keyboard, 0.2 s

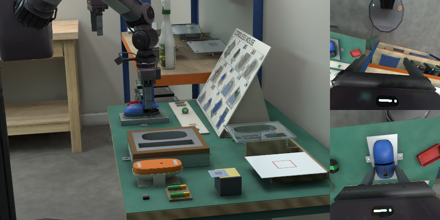R -71 473 1734, 0 100 0, -15 0 99, 57. L -262 276 2060, 0 100 0, -28 0 96, 110. Base. Camera 535, -1 28 96, 100 3 0

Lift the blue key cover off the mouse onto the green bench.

R> d5 r11 s8 x6
